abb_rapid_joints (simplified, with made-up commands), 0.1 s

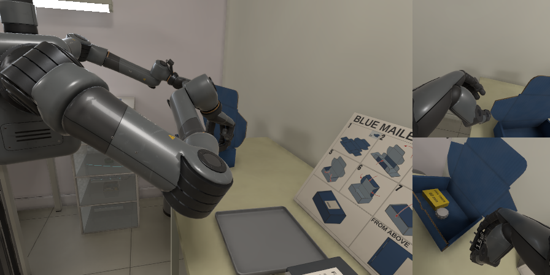R joints 39 49 -47 126 34 -83 56, 536 -74 113, -1 1 -100, 97 24 0, 42, tips 17 14 124, 26 73 125, 6 73 125, -14 43 56. L joints 73 87 -93 86 -12 28 163, 660 280 201, 6 -74 -67, -100 -8 0, 35, tips 17 -21 123, 26 -72 125, 6 -72 125, -13 -40 67. Torso joints 623. Base. Camera 74 -711 407, 52 79 -32, 84 -53 4
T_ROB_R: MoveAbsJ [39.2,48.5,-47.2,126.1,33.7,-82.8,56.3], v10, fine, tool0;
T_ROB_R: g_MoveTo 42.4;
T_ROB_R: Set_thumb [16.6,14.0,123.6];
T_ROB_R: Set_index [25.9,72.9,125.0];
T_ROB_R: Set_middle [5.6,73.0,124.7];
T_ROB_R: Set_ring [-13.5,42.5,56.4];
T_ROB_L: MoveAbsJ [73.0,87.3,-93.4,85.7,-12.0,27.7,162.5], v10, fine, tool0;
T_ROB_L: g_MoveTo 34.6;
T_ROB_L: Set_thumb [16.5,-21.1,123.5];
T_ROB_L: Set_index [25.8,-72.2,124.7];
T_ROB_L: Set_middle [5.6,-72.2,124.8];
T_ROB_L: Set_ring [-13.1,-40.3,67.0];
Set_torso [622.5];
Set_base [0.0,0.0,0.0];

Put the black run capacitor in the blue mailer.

T_ROB_R: MoveAbsJ [45.2,38.4,-52.5,118.2,28.0,-89.1,65.0], v500, fine, tool0;
T_ROB_R: g_MoveTo 27.6;
T_ROB_R: Set_thumb [17.6,25.5,122.4];
T_ROB_R: Set_index [25.9,66.8,124.0];
T_ROB_R: Set_middle [5.6,67.8,123.3];
T_ROB_R: Set_ring [-13.4,42.6,56.3];
T_ROB_L: MoveAbsJ [72.9,87.3,-93.3,85.7,-11.8,27.8,162.4], v10, fine, tool0;
T_ROB_L: Set_thumb [16.7,-21.2,123.5];
T_ROB_L: Set_index [25.5,-72.4,124.7];
T_ROB_L: Set_middle [5.6,-72.4,125.0];
T_ROB_L: Set_ring [-13.2,-40.3,67.1];
